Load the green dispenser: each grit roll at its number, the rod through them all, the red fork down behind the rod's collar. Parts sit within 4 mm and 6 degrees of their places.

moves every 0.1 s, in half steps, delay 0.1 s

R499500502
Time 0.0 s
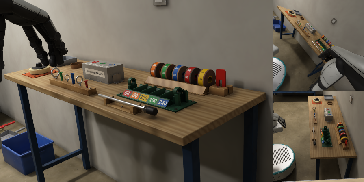C517 R430540440500600500546500589136t521485675i530648677m506649678r482650673l460647646e343469478

B500497500
B499488500
R502498499 B498475500
B498463500
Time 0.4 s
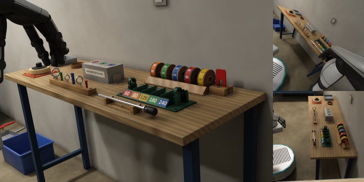C517 R433539438501600500546500589136t521485675i530648677m506649678r482650673l460647646e347469475

B497454500
B496446500
B496440500
B496436500
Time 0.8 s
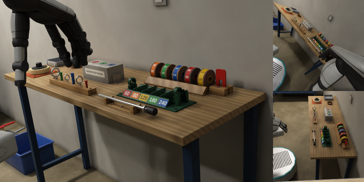C517 R453539426500600500546500589136t521485675i530648677m506649678r482650673l460647646e367469463

B496434501
B496437501
B496441500
B496446500
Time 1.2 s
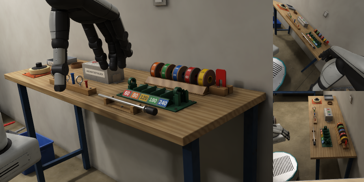C517 R480540410500600500546500589136t521485675i530648677m506649678r482650673l460647646e391469449

B497454500
B498464500
B499475500
B499487500
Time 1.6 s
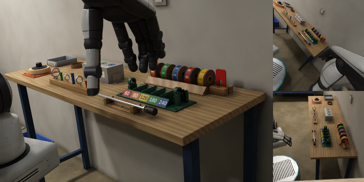C517 R492540403500600501545500589136t521485675i530648677m506649678r482650673l460647646e405469440

hold
hold
hold
hold
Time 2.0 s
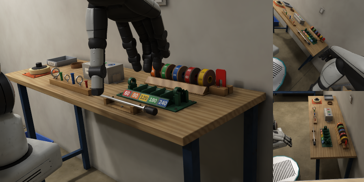C517 R492539403500600500546500589136t521485675i530648677m506649678r482650673l460647646e405469440

hold
hold
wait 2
Ri501500500m501500500r500485502l500497502
Ri503500500m502500500r501441491l502469509
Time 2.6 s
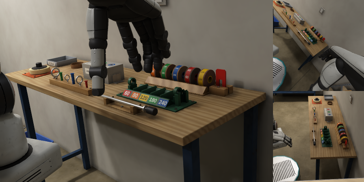C517 R492540403500600500546500589136t521485675i530648677m506649678r482646673l460646646e405469440

Ri503500500m503500500r502417458l509424494
Rr503432425l510415454
Rr502471436l506448436
Rr501495468l501487452
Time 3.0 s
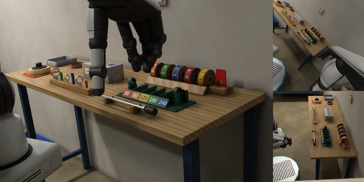C517 R492540403500600500546500589136t521484675i533648677m509649678r485557612l469556620e405469440

Rr501500492l500502483
Ri501498501r501500497l501502492
R505502515t500506501i501491501m500494500
R511506536500502500500t500511502i500486501m500488500
